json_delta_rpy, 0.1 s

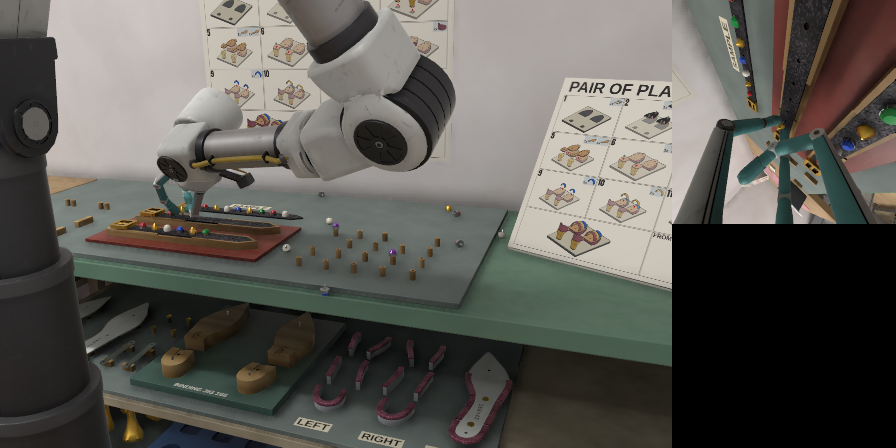R 468 112 42, 49 58 -66, -87 32 -37, 33, tips 0 -12 200, -38 -22 123, -11 7 200. Base. Camera -456 -575 361, 88 37 -30, 38 -93 -3

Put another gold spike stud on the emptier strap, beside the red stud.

{"arm": {"position": {"x": 0.0, "y": -0.1, "z": -0.8}, "grip": 0.10}}
